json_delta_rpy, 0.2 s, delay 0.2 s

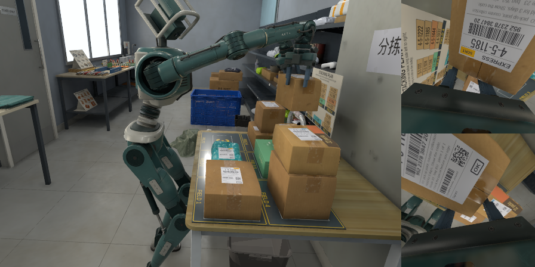R 607 -146 1150, -3 -3 -100, 77 -64 0, 63. L 651 44 1142, 36 9 -93, -92 -11 -37, 44. Base. Camera 252 -1245 1307, -3 94 -34, 100 4 3

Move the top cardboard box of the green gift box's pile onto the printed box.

{"right": {"position": {"x": 0.1, "y": -0.5, "z": -0.4}, "rotation": {"roll": 0.1, "pitch": -0.1, "yaw": 0.0}, "grip": 0.51}, "base": {"forward": 0.0, "left": -23.2, "turn_left": 0.0}}
